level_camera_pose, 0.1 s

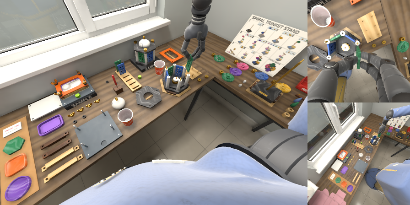R 216 417 606, 9 100 1, 99 -9 13, 3, tips 0 -13 177, 15 13 178, -15 12 178. Base. Camera 648, 0 83 56, 100 0 0
R554604402509600501599491513003t500500500i500500500m500500500 B500500500

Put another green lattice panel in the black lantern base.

R554606401509600501599491514000t500515493i500489495m500488495
